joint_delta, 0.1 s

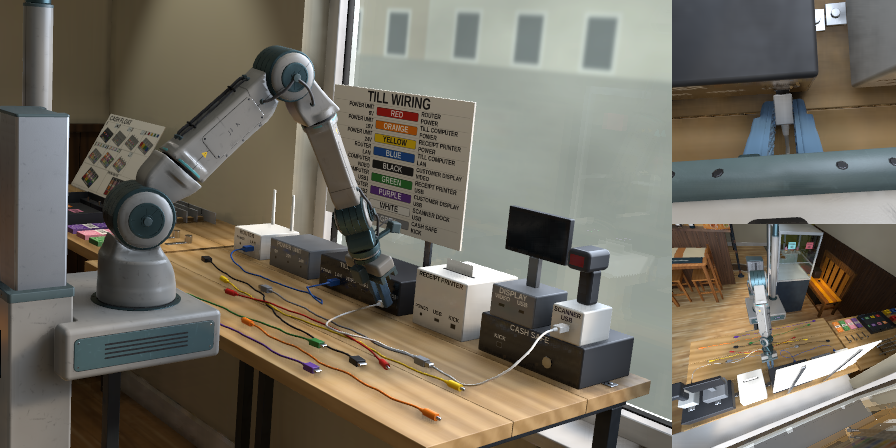R joints 12 39 7 113 -55 -1 46, 631 -49 857, 48 2 -87, 3 -100 -1, 16. Torso joints 522. Base. Camera -694 -1531 1410, 61 77 -19, 79 -61 7

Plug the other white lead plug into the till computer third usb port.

R514513521476496514498484 B500500500
